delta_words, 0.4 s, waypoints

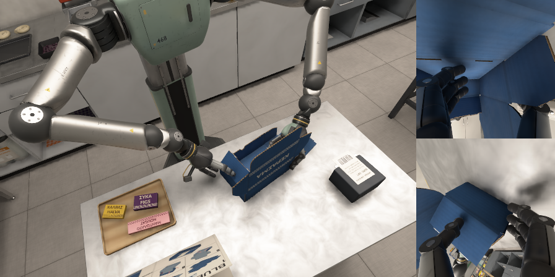R -35 788 440, 64 77 -9, -63 58 52, 80, tips 0 -50 145, 23 48 147, 0 47 147, -23 48 146. L 192 826 494, -46 61 -64, 74 -14 -66, 67, tips 0 44 145, 23 -44 145, 0 -41 147, -23 -40 147. Base. Camera 867, -9 80 60, 99 11 0

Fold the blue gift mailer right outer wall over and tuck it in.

R right 13 up 1 away 5 tipnear 8 ccw 11 tipleft 10 open 1t500500500i500500500m500500500r500495500 L right 1 down 9 away 1 tipnear 1 tipright 1 close 2t500497500i500504501m500500500r500500500 B500500500
